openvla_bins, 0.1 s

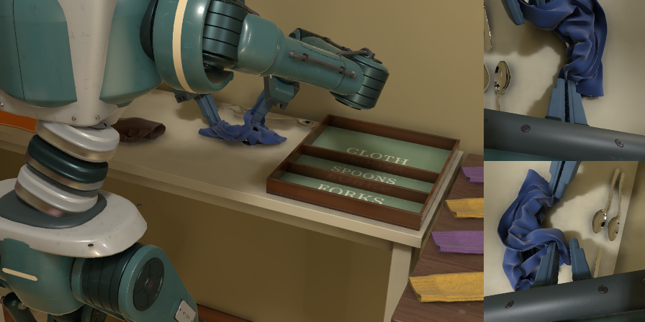R 36 -110 1655, -45 63 63, -3 -72 69, 16. L -63 -92 1681, 41 89 21, -69 45 -57, 2. Base. Camera 719, 1 -89 -46

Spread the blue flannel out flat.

131 124 123 123 131 131 38 128 128 128 128 128 128 7 128 128 128
